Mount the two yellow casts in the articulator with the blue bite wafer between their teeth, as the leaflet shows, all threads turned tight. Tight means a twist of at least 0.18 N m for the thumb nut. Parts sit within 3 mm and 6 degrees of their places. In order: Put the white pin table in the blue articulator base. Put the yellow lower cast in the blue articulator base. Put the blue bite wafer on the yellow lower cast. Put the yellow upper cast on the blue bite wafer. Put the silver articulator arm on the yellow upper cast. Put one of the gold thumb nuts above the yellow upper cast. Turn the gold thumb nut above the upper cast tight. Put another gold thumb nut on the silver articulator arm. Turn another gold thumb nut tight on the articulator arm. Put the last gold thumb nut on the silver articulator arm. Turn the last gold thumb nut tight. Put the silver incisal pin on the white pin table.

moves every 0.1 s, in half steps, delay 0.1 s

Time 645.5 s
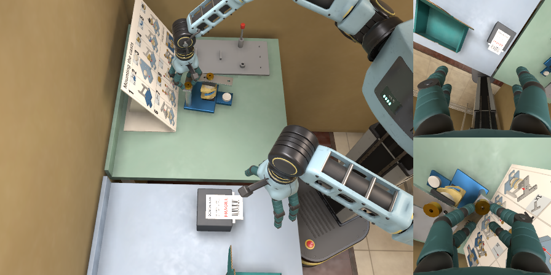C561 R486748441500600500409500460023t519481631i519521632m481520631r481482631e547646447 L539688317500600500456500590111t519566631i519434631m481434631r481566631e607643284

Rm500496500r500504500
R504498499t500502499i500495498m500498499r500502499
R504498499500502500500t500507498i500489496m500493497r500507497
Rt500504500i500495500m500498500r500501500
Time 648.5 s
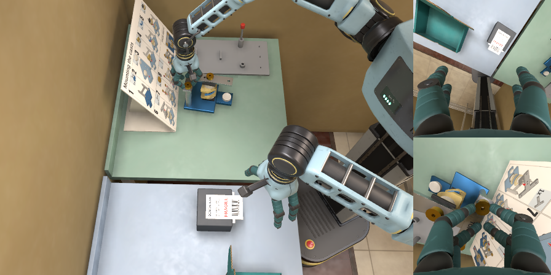C561 R486749442500600500406500465020t519483631i519519631m481508627r481494627e547646447 L538688317500600500456500590111t519566631i519434631m481434631r481566631e607643284

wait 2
R502496499500498500500t500509497i500487495m500497499r500503499
R502496499500496500500t500503499i500495498m500499499r500501499
R501498498500490500500t500499500i500501500m500501500r500499500
R501498498499484502500t500497500i500503500m500503500r500497500
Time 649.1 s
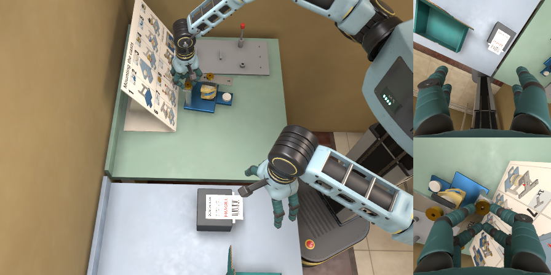C561 R486748442500600500407500464021t519482631i519520631m481508627r481494627e547646447 L539688317500600500456500590111t519566631i519434631m481434631r481566631e607643284

R501498498499480502500t500495500i500505500m500505500r500495500
R501498498500480500500t500494500i500507500m500510502r500488502
Ri500504500m500512503r500487503
Rt500498500i500501500m500510503r500488503
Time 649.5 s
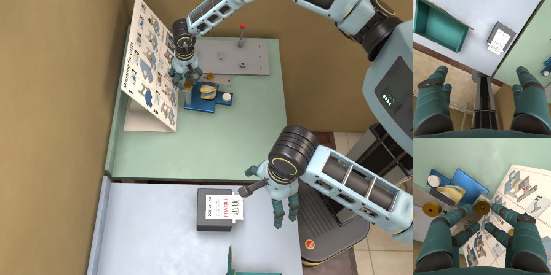C561 R486749441500600500411500454032t519477631i519525631m481514628r481487628e547647447 L539688317500600500456500590111t519566631i519434631m481434631r481566631e607643284

Ri500498500m500507502
Rt500501500
Rm500503501r500497501
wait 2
R504496499501502502500t500505500i500495500m500495500r500504500
